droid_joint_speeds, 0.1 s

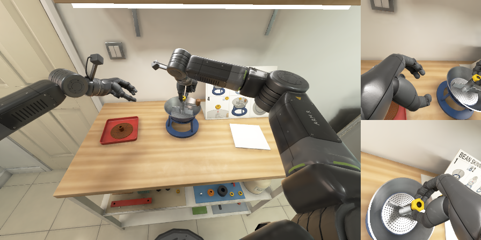R joints 96 36 -87 86 57 -94 89, 596 -231 197, 2 3 -100, 76 -65 0, 21, tips 16 26 124, 24 63 126, 6 63 125, -10 42 56, -22 42 51. L joints 91 29 -84 79 87 -40 61, 614 -10 243, -6 -71 -71, -100 9 0, 44, tips 15 -17 124, 24 -76 125, 7 -76 125, -10 -40 66, -22 -39 60. Torso joints 316. Base. Head -20 41. Camera 85 -30 553, 69 -25 -68, -34 -94 1

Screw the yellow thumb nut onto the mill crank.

[0.02, -0.63, -0.05, -1.02, 0.29, -0.88, 1.30, 0.93, -0.002, -0.039, 0.011, 0.001, 0.013, 0.010, 0.005, 0.020, 0.010, 0.000, 0.000, 0.000, 0.000, 0.000, 0.000, 0.01, 0.00, 0.00, 0.00, 0.00, -0.01, 0.00, 0.54, 0.000, 0.000, 0.000, 0.000, 0.000, 0.000, 0.000, 0.000, 0.000, 0.000, 0.000, 0.000, 0.000, 0.000, 0.000, -0.004, 0.000, 0.000, 0.00, 0.00, 0.00]
